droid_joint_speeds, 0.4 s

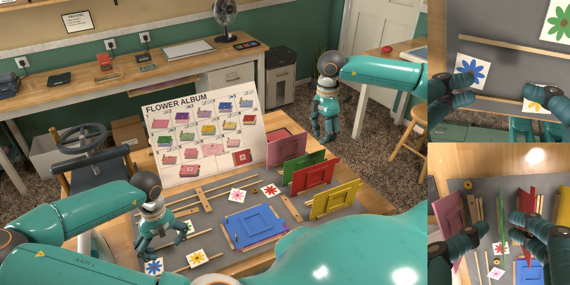R joints 97 75 -68 99 -77 96 48, 474 -276 1064, 1 1 -100, -100 1 -1, 22, tips 0 -20 145, 12 19 146, -12 19 147. L joints 105 85 -99 126 -84 70 -24, 373 275 942, 0 0 -100, 12 -99 0, 51, tips 0 34 132, 12 -34 133, -12 -33 133. Torso joints 471. Base. Camera -157 262 1638, 78 -23 -59, -35 -93 -10

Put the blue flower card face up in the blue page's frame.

[0.00, 0.00, 0.00, 0.00, 0.00, 0.00, 0.00, 0.83, 0.000, 0.000, 0.000, 0.000, 0.000, 0.000, 0.000, 0.000, 0.000, -0.09, 0.20, 0.00, -0.05, -0.02, 0.00, -0.82, 0.59, 0.000, 0.000, 0.000, 0.000, 0.000, 0.000, 0.000, 0.000, 0.000, 0.000, 0.000, 0.000, 0.000]
